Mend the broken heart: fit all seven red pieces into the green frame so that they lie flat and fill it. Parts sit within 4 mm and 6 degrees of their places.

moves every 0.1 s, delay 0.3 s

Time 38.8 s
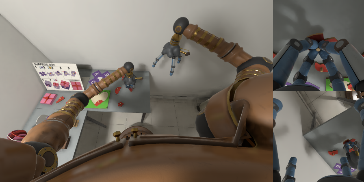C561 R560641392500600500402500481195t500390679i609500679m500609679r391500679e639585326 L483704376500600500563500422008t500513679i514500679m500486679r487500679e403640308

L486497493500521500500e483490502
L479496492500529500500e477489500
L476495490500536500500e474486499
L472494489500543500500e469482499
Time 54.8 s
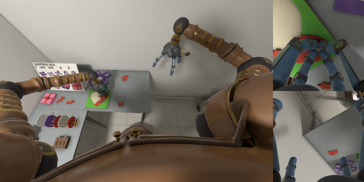C561 R560641392500600500402500481195t500390679i609500679m500609679r391500679e640585325 L411715363500600500493500600007t500513679i514500679m500486679r486500679e349593297

Lt500496498i495500497m500506497r506500497
Lt500499499i498500499m500502499r502500499
Lt500501500i501500500m500499500r499500500
Lt500501500i501500500r499500500
Lt500502500i502500500m500498500r498500500
L500500499t500502500i503500500m500497500r497500500
Lt500507500i506500500m500494500r494500500
L500500499t500509500i506500500m500491500r492500500
Lt500509500m500494500r494500500
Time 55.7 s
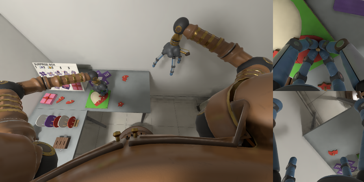C561 R560641392500600500402500481195t500390679i609500679m500609679r391500679e640585325 L411715363500600500493500600012t500515679i516500679m500484679r484500679e349593297

Lt500507500m500497500r497500500
Lt500502500
Lt500498500
hold
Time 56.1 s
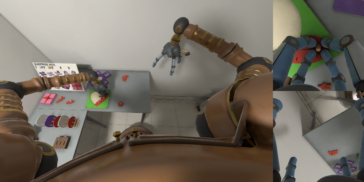C561 R560641392500600500402500481195t500390679i609500679m500609679r391500679e640585325 L411715363500600500493500600028t500525679i522500679m500477679r478500679e349593297

hold
hold
hold
hold
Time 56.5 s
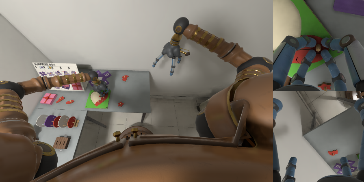C561 R560641392500600500402500481195t500390679i609500679m500609679r391500679e640585325 L411715363500600500493500600026t500523679i522500679m500477679r478500679e349593297

hold
L500500499
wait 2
L499490499
L498478499500499500500
L492467497500497500500m500501500e491479496
L484463495500495500500e487475491
L471471491500493500500e483478482
L459482487500492500500
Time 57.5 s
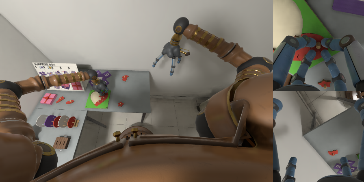C561 R560641392500600500402500481195t500390679i609500679m500609679r391500679e640585325 L410707363500600500491500600026t500523679i522500679m500477679r478500679e346587295

L453490486500492500500
L451493486500492500500
L452496486499492500500
L452498486499492500500e488494474
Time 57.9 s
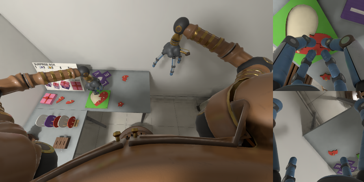C561 R560640392500600500402500481195t500390679i609500679m500609679r391500679e640585326 L394697358500600501480499598025t500523679i522500679m500478679r478500679e337579284

L452498486500492500500e489493474
L452498485500492500500e490494474
L453498485500492500500
L453499486500492500500
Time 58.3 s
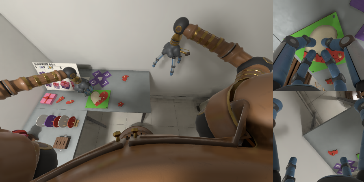C561 R561640392500600500402500481195t500390679i609500679m500609679r391500679e640585326 L375697353500600500469500595025t500523679i522500679m500478679r478500679e331576270

L453501486500492500500
L454503486500492501500e496500483
L458504487500493501500e497499486
L464503489500494501500
